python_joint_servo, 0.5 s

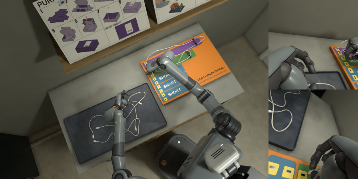R joints 28 30 2 84 54 -83 -39, 638 -314 55, 0 1 -100, 70 72 1, 0, tips 15 34 107, 24 50 109, 6 45 64, -14 43 56. L joints 65 39 -66 81 103 -39 37, 633 -62 117, -40 -66 -64, -91 39 17, 9, tips 17 -28 107, 26 -64 109, 6 -44 75, -13 -40 66. Torso joints 649. Base. Camera 325 154 1508, 22 -19 -96, -78 -62 -5
right.servo_j([0.488, 0.522, 0.027, 1.458, 0.945, -1.451, -0.676])
right.gripper.move(0.000)
right.move_thumb(0.015, 0.034, 0.107)
right.move_index(0.024, 0.050, 0.109)
right.move_middle(0.006, 0.045, 0.064)
right.move_ring(-0.014, 0.043, 0.056)
left.servo_j([1.138, 0.689, -1.149, 1.416, 1.791, -0.680, 0.640])
left.gripper.move(0.009)
left.move_thumb(0.017, -0.028, 0.107)
left.move_index(0.026, -0.064, 0.109)
left.move_middle(0.006, -0.044, 0.075)
left.move_ring(-0.013, -0.040, 0.066)
torso.move(0.649)
base.move(0.000, 0.000, 0.000)

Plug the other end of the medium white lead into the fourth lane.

right.servo_j([0.453, 0.511, 0.027, 1.458, 0.966, -1.407, -0.756])
right.gripper.move(0.001)
right.move_thumb(0.020, 0.052, 0.098)
right.move_index(0.023, 0.034, 0.096)
right.move_middle(0.006, 0.045, 0.063)
right.move_ring(-0.013, 0.043, 0.056)
left.servo_j([1.138, 0.686, -1.149, 1.411, 1.793, -0.681, 0.637])
left.gripper.move(0.010)
left.move_index(0.026, -0.065, 0.109)
left.move_middle(0.006, -0.044, 0.074)
